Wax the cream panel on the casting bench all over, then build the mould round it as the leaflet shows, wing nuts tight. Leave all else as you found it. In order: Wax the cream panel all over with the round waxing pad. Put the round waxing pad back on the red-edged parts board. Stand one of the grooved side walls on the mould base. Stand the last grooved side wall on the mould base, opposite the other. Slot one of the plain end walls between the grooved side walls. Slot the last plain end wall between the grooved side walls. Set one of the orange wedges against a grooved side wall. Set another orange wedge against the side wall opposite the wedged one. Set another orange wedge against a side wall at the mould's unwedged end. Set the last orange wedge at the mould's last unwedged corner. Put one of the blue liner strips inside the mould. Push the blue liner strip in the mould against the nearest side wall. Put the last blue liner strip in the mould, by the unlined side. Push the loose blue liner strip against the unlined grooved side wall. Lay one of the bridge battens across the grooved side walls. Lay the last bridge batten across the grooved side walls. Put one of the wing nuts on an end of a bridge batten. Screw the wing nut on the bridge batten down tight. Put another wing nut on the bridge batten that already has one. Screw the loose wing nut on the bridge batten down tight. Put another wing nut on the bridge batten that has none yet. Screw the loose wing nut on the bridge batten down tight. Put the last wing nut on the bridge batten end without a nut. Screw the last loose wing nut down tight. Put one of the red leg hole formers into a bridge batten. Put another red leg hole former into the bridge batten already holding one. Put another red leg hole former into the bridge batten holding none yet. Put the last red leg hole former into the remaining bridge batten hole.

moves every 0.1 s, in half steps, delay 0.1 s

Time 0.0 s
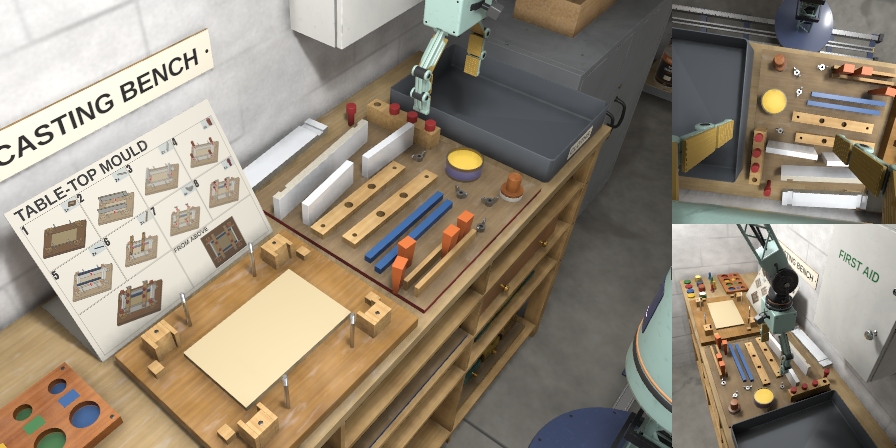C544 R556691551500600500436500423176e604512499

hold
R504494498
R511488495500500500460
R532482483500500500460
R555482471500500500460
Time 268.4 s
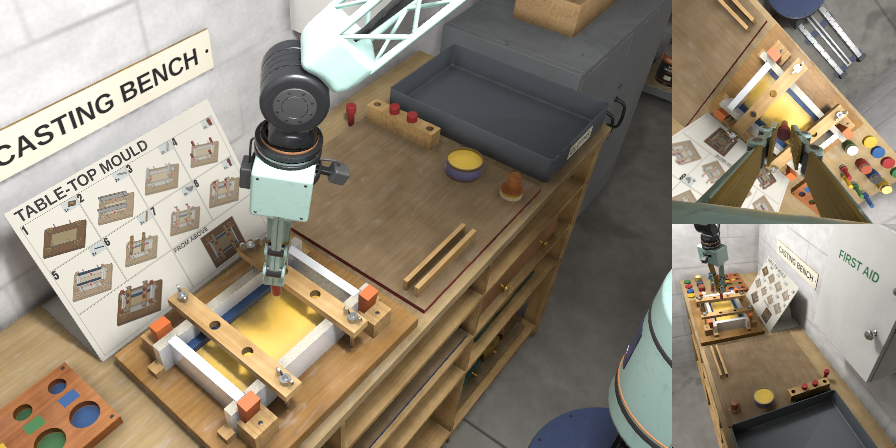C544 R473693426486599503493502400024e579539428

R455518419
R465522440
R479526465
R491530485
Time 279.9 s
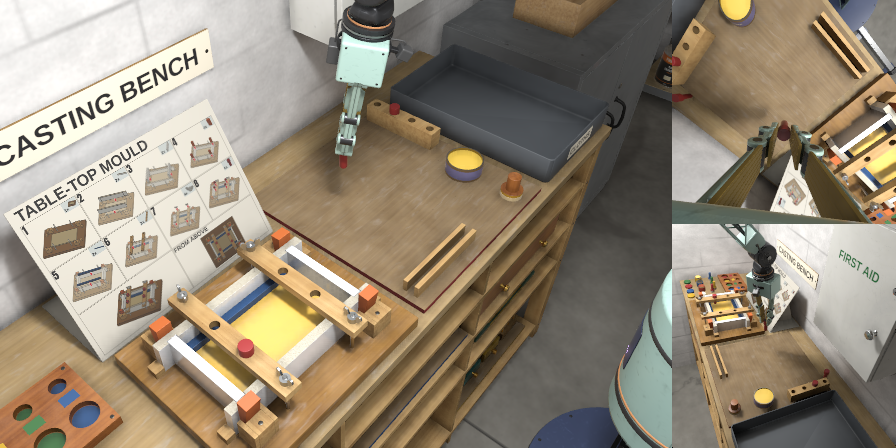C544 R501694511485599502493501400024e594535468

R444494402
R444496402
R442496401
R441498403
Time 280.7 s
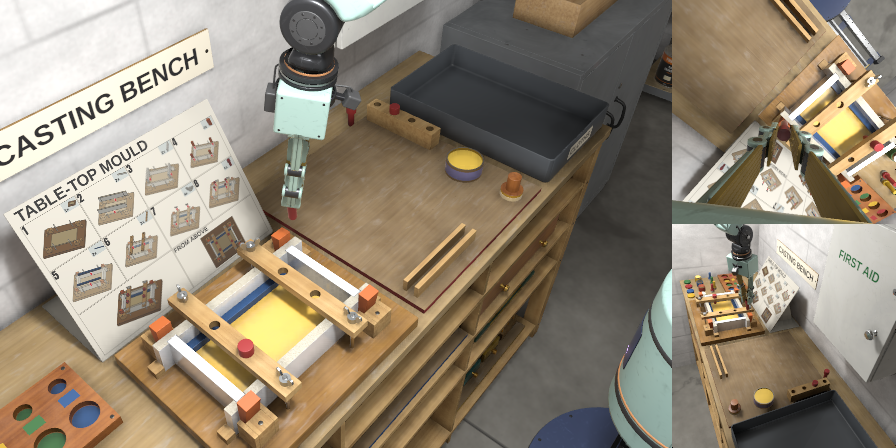C544 R477692471486599502493501400024e582538450

R441500403
R442502401
R442504401
R443506404
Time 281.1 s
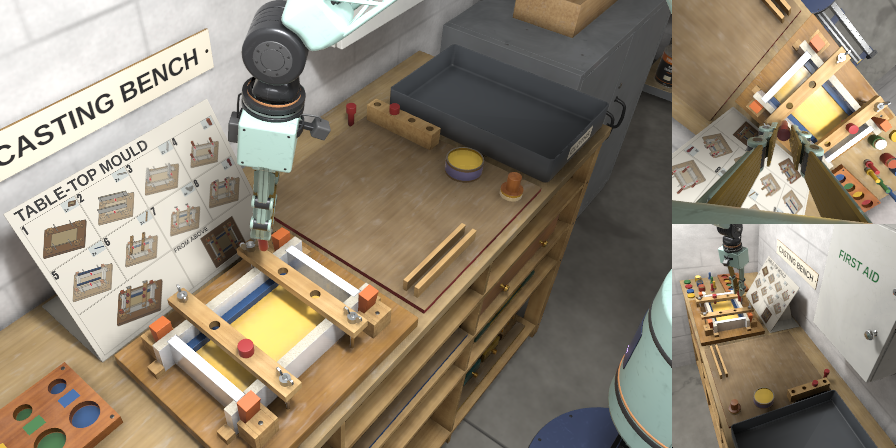C544 R466692451486599502493501400024e575542440

R445508405
R445512408
R449514413
R459520434
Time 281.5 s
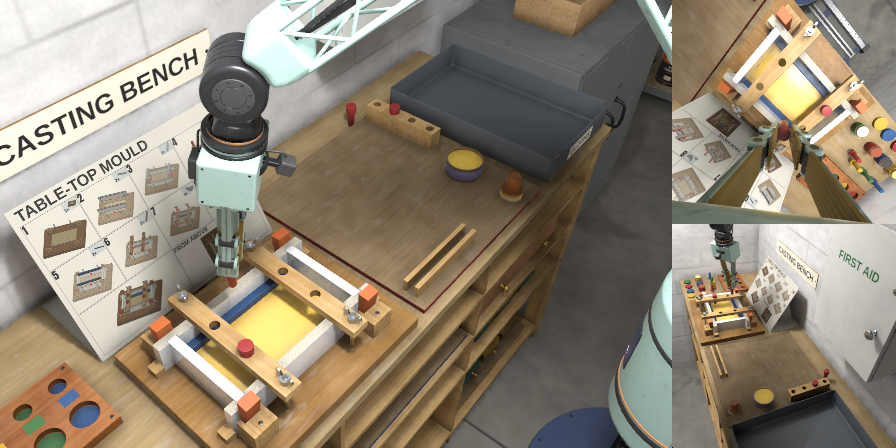C544 R454693431486599502493501400024e567548431

R471522456
R485528479
R494528494
R499524502497500501500
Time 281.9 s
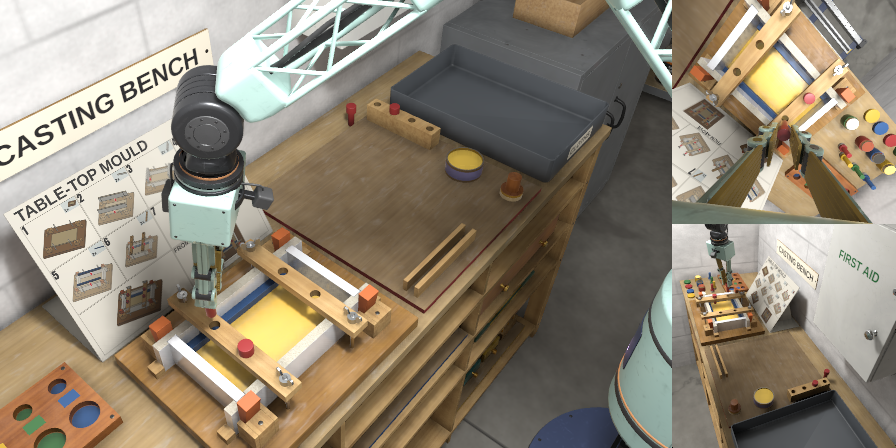C544 R448698421486599502493501400024e561553425

R501514503
R502506501
hold
hold
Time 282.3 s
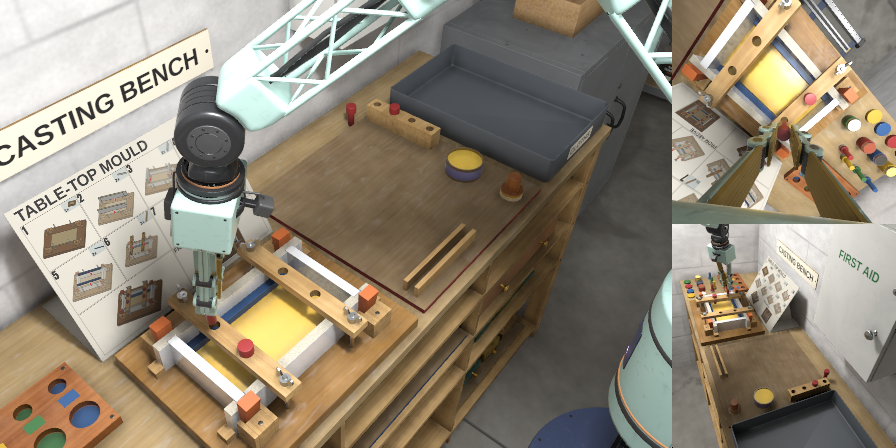C544 R448701421485599501493500400024e560554426

hold
R503506499
R503512499
R503516499
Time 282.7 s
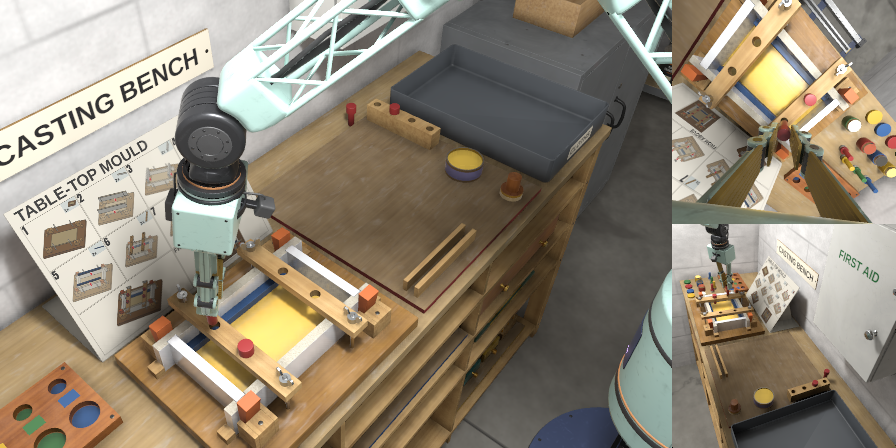C544 R448702421485599501493500400024e560554426

R502518501
R500528500
R500538500
R500542500
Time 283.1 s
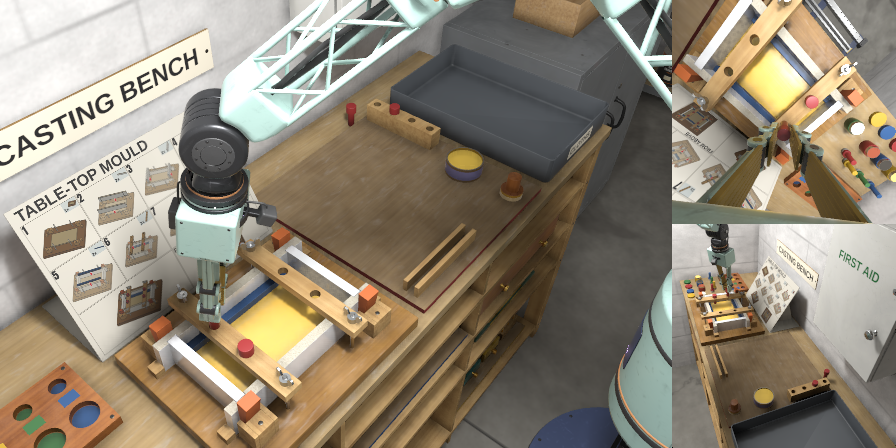C544 R448707421485599501493500400024e558555426

R500536500
R500528500
R500520500
hold
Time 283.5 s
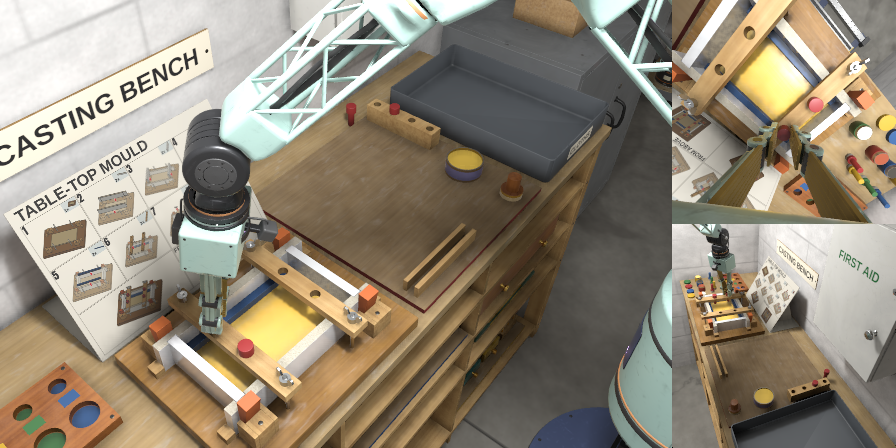C544 R448714421485599501493500400024e555558426

hold
R500504500500500500512
hold
hold
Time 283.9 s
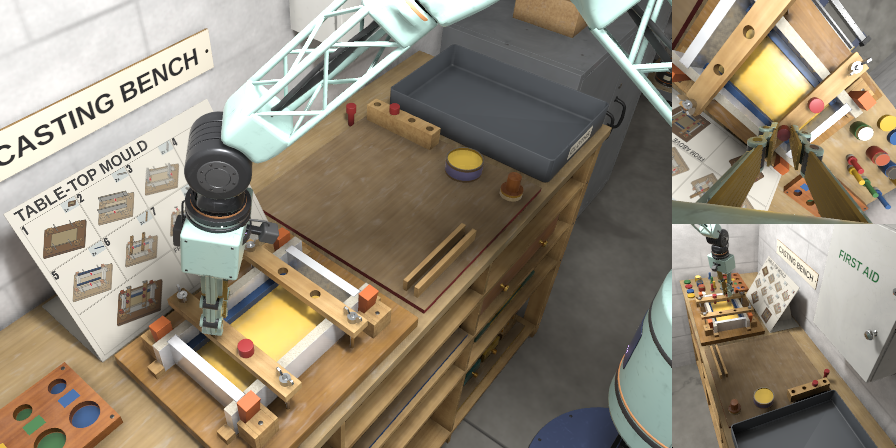C544 R448714421485599501493500400024e555559425

hold
R500496500
R500488500
R502476501
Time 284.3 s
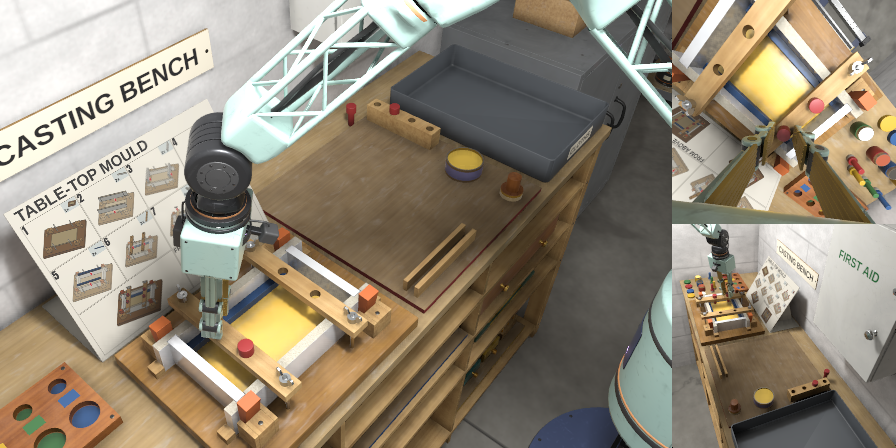C544 R448714421485599501493500400036e554559425

R505470508
R510470521
R522474547
R534480569500504500496
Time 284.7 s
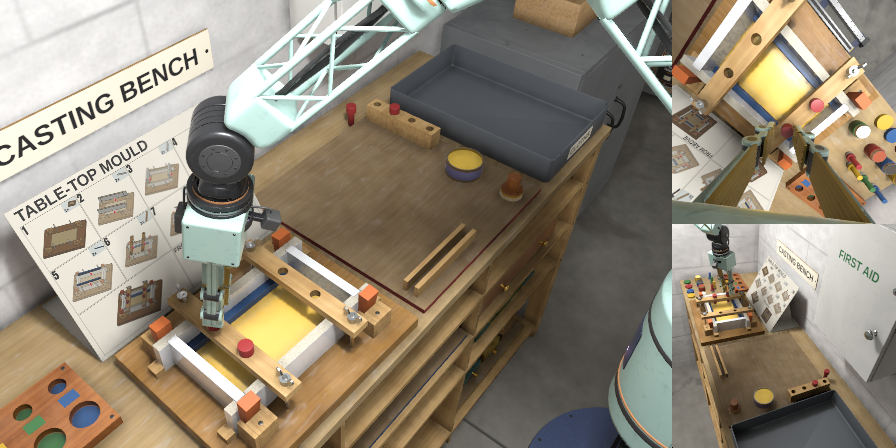C544 R450709424485599501493500400036e557556427

R543486589502508501500
R547490597502508501500
R551492602502510501500
R550492603502510501500
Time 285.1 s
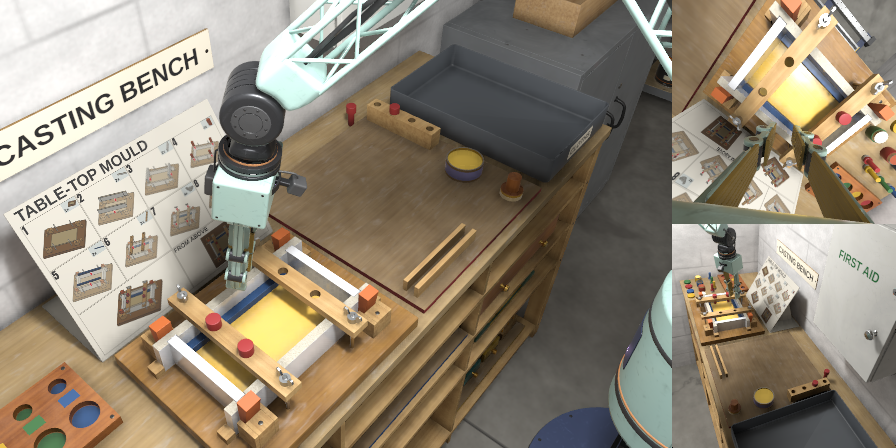C544 R459706442483599502489500401032e564550435

R551494602503510499500
R548496602503510499500
R549498601504510500500
R551498602504510500500
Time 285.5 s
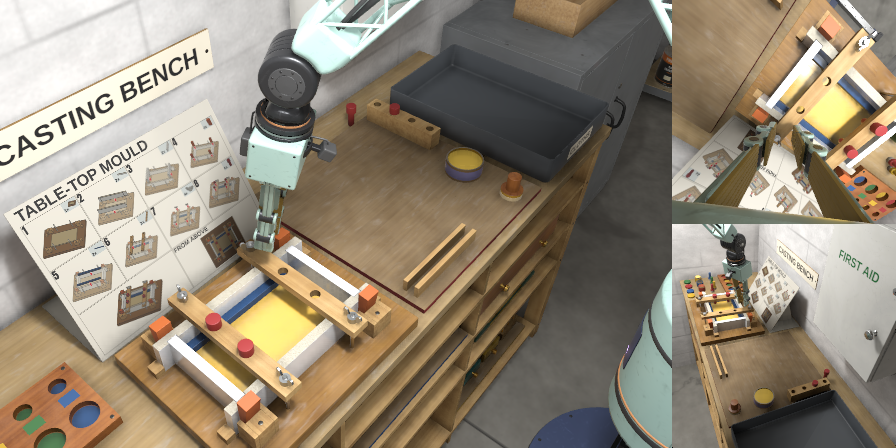C544 R469705463482598503482500402032e572545445

R549498601504510500500
R548500602503510499500
R550502603503510499500
R550500603504512500500
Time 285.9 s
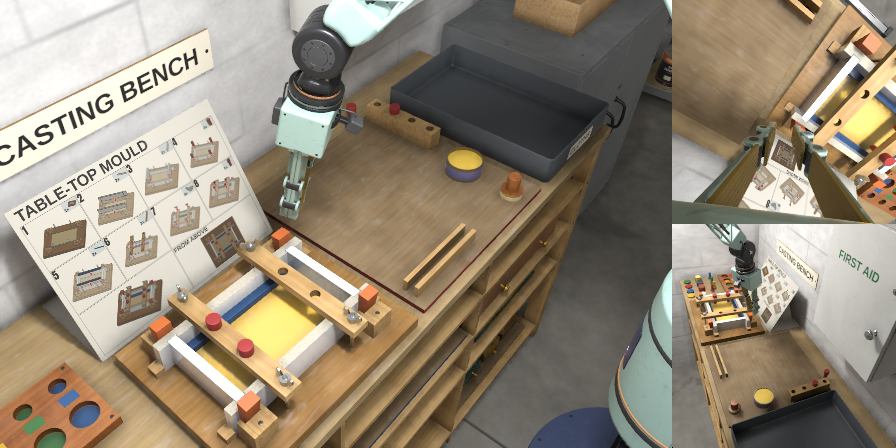C544 R479705484481598505475500403032e578541455

R548500602504512500500
R549502601504510500500
R550502603504510500500
R551504602503510502500
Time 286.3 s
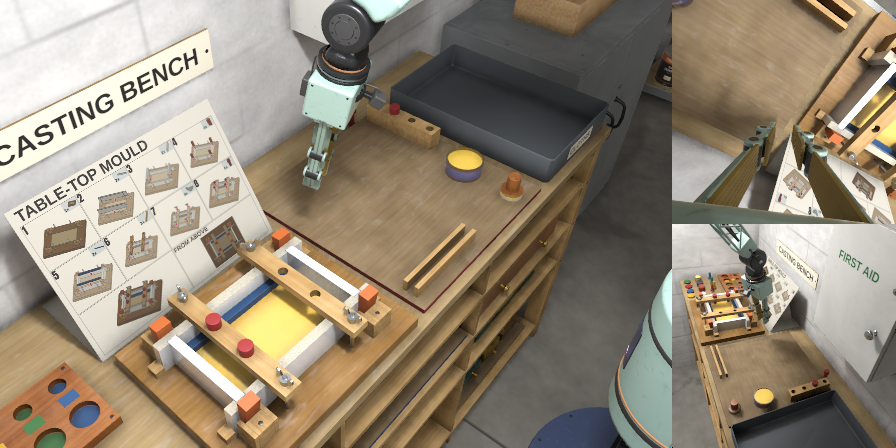C544 R489705505480598507469500405032e584540465

R550504603503510502500
R550504603504510500500
R548504602504510500500
R549504601504510500500
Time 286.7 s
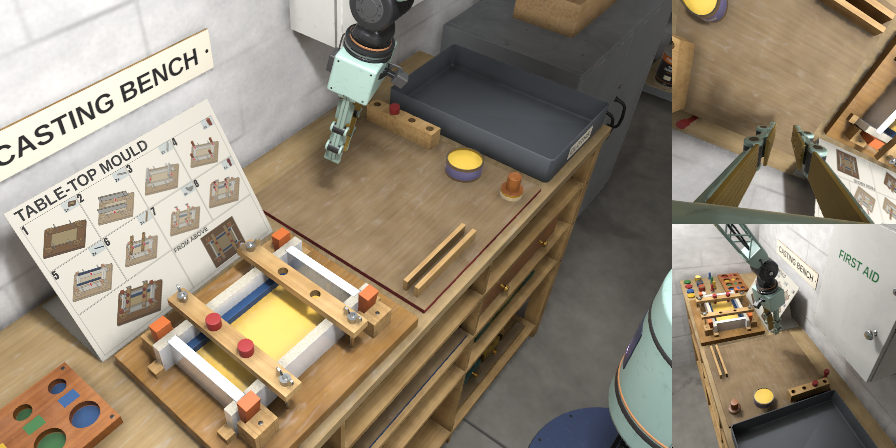C544 R500705526478597509462500407032e590539475

R548506602503512502500
R550508603503512502500
R550508603503510502500
R551508602504510500500
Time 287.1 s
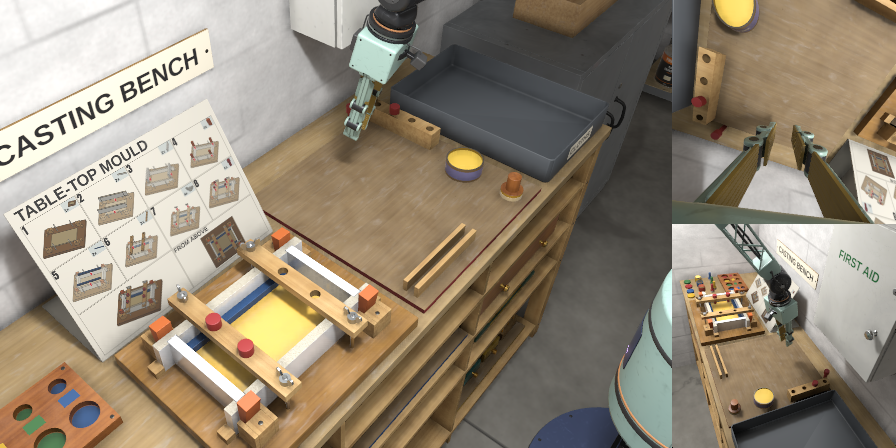C544 R510707547477597511456500410032e595540486

R550508603503510502500
R548510602503510502500
R551512602503510502500
R549514601503510502500
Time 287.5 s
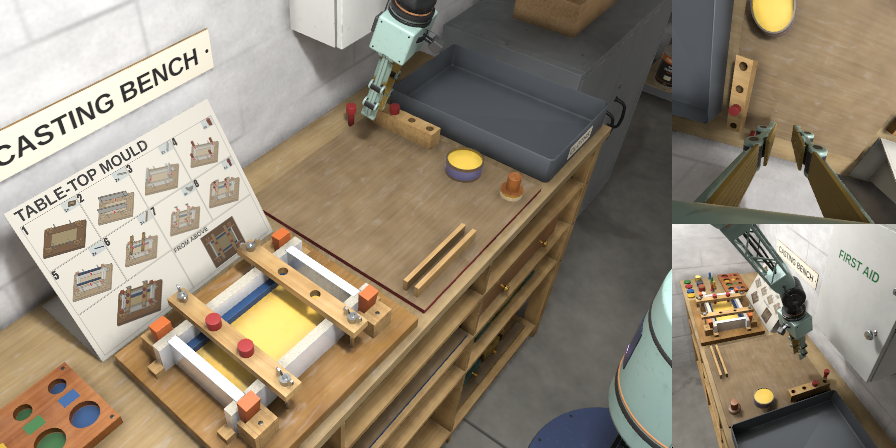C544 R520708568476596513450499413032e599543497

R549516601504510500500
R545518596504508500500
R537522579504506500500
R529526559
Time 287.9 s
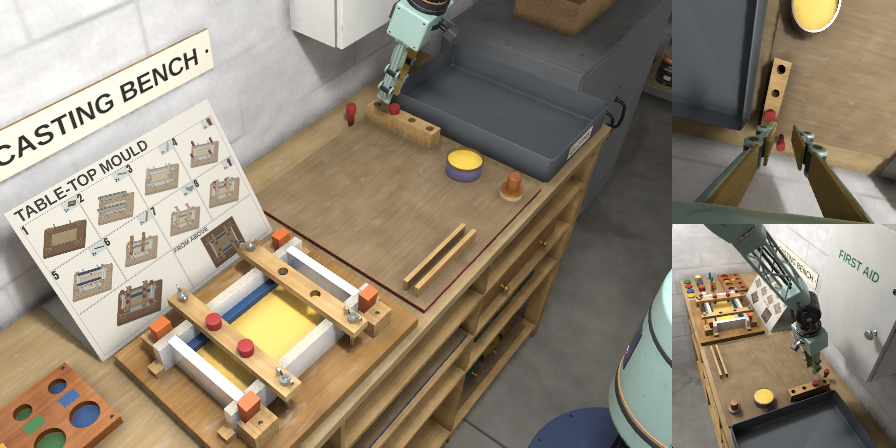C544 R530712588475596515445499416032e604547509

R516530531
R507530512
R500524500
R498514499
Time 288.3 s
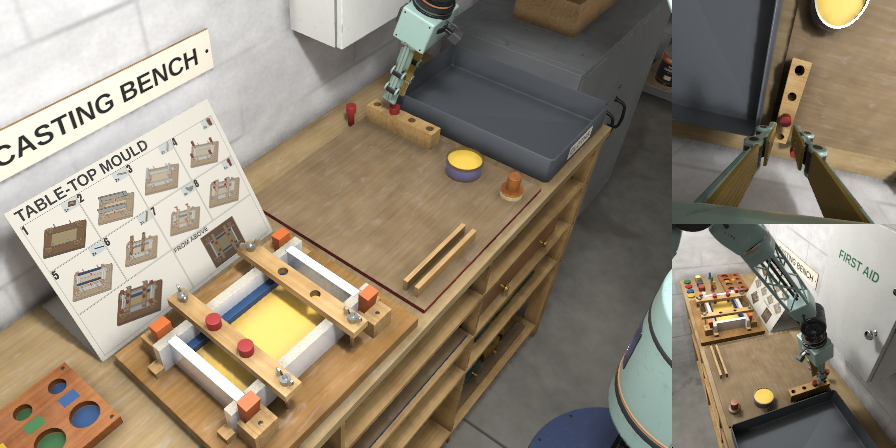C544 R533718594475596516445499417032e604551515

R500508500
R500502500
hold
hold
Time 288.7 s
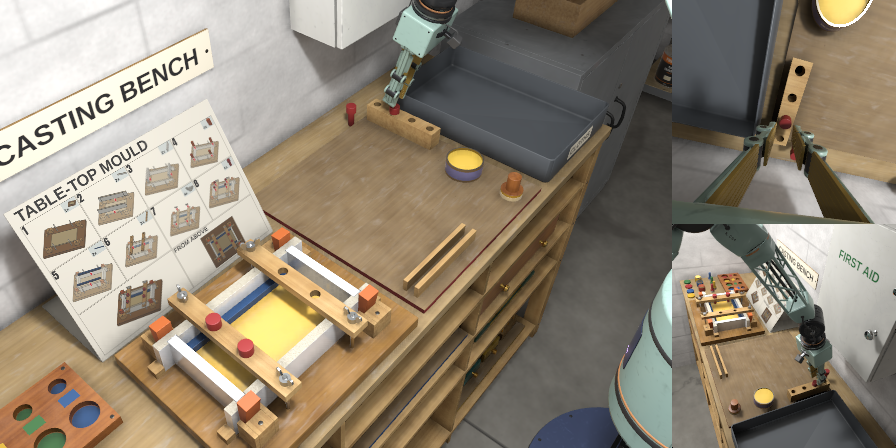C544 R533719594475596516445500417032e603552516

R500508500
R500516500
R498526499
R498528499
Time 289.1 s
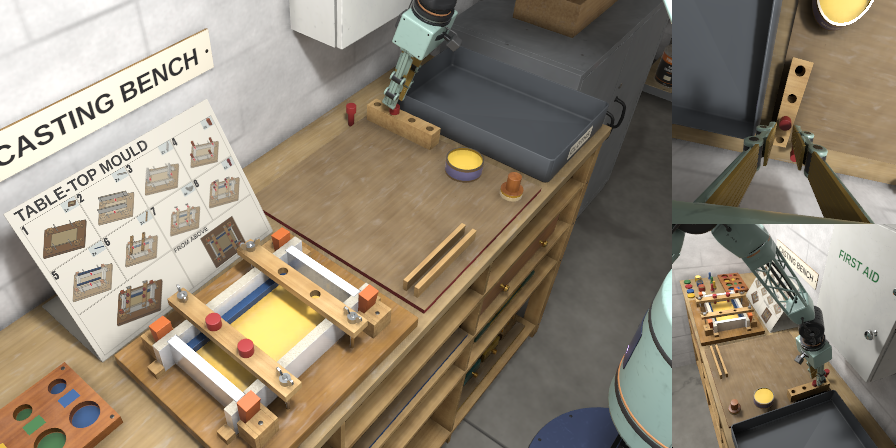C544 R533721594476596516444500417032e602553516

R500524500
R500516500
R501508498
hold
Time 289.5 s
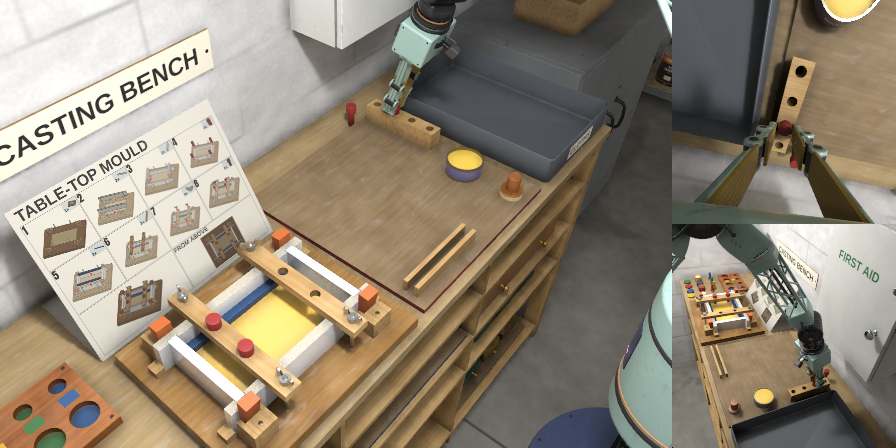C544 R533725593475596516445500417032e601555519

hold
R500500500500500500486
hold
hold
hold
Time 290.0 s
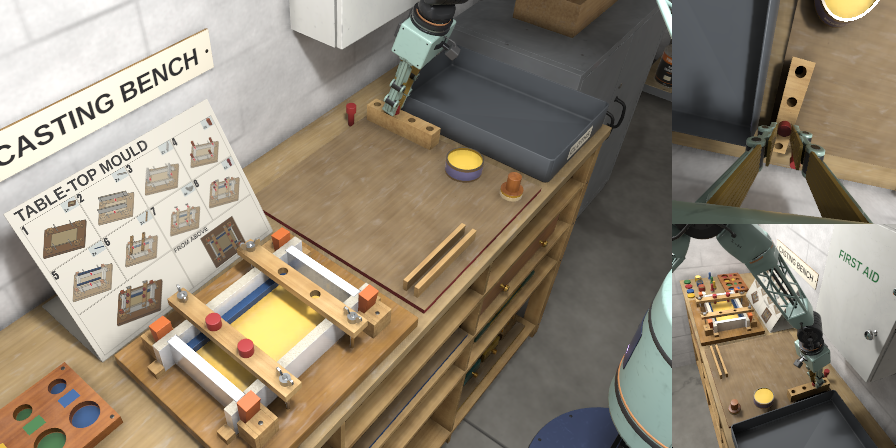C544 R533726593475596516445500417025e601555519

hold
hold
R500498500
R500488500
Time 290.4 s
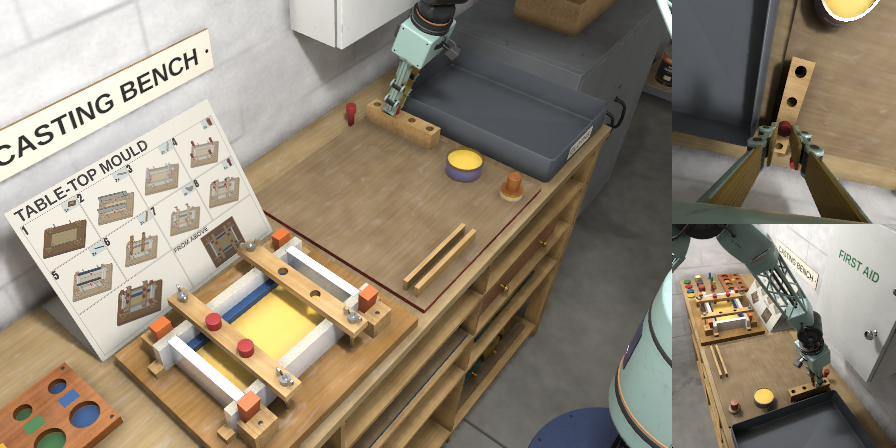C544 R533726593475596516445500417024e601555519

R500472500
R500452500
R499436497
R496430483
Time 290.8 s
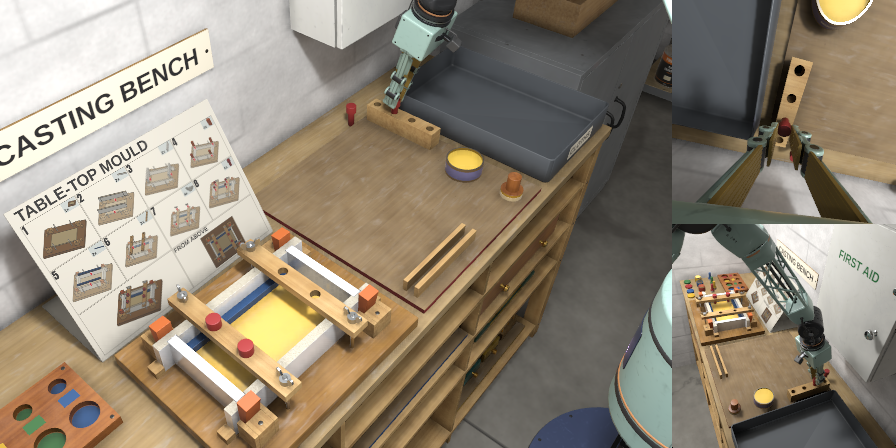C544 R533719593475595517444500417024e602553516

R489430465
R480438435
R473448412
R470460395
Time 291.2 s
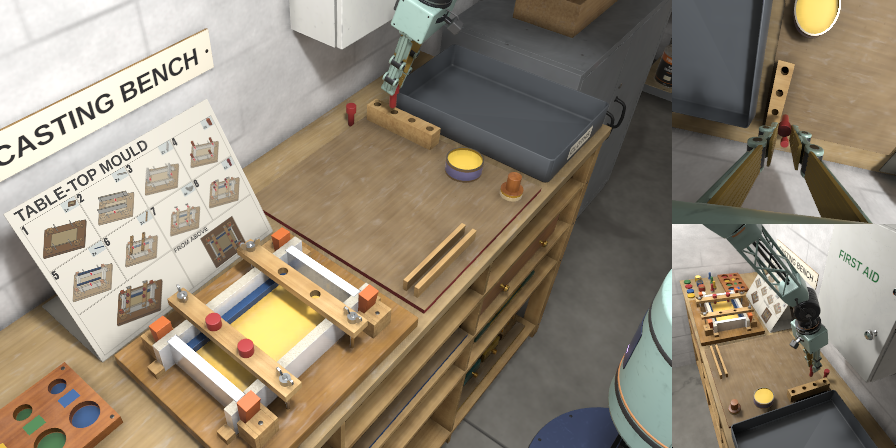C544 R530705584475595517444500417024e606544506

R469466392
R468472391
R469478390496498500500
R469482390
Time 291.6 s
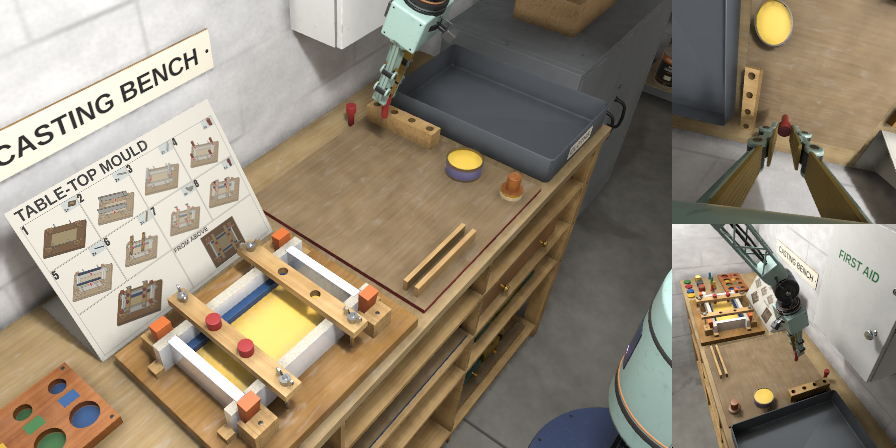C544 R524698562475595518444501417024e607536491

R469482390
R467484389
R467486389
R467490389
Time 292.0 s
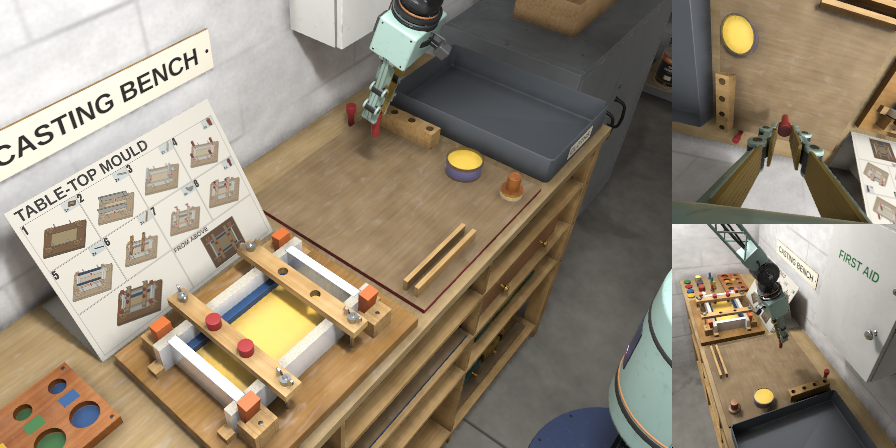C544 R517695539476595518444501417024e606531477

R468490387
R468492387
R467494389
R467494389
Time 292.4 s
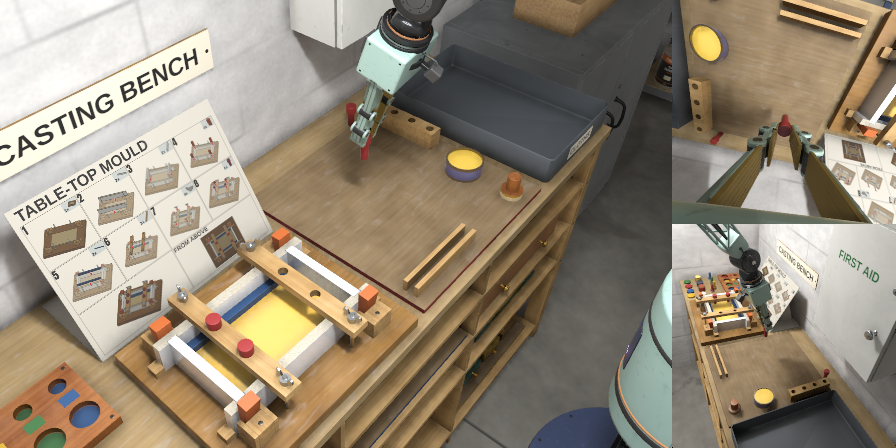C544 R511693517476595518444502417024e606528465

R468494387
R468496387
R468500387
R468500387
